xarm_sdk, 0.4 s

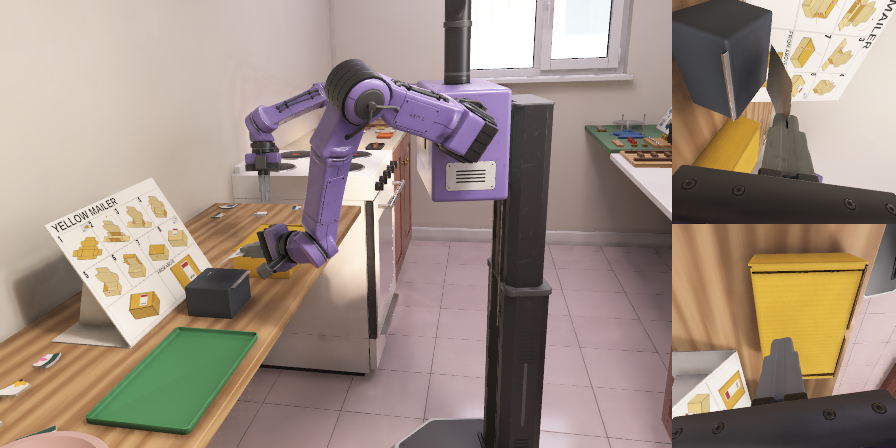R 554 -172 1016, 1 21 -98, -100 3 0, 0. L 542 193 989, 78 -58 -24, 25 -5 97, 0. Base. Camera 290 1451 1439, 4 -95 -30, -100 -3 -5
right.set_servo_cartesian([554.0, -172.2, 1016.4, 179.9, 12.1, -91.9])
right.set_gripper_position(0)
left.set_servo_cartesian([542.3, 192.6, 989.0, 103.7, 6.0, 54.7])
left.set_gripper_position(2)
base.move(0.0, 0.0, 0.0)

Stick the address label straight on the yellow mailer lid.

right.set_servo_cartesian([554.5, -172.0, 1016.4, 179.9, 12.1, -91.9])
left.set_servo_cartesian([539.4, 192.7, 1007.8, 103.6, 6.0, 54.6])
left.set_gripper_position(3)
base.move(-0.1, 0.0, 0.0)
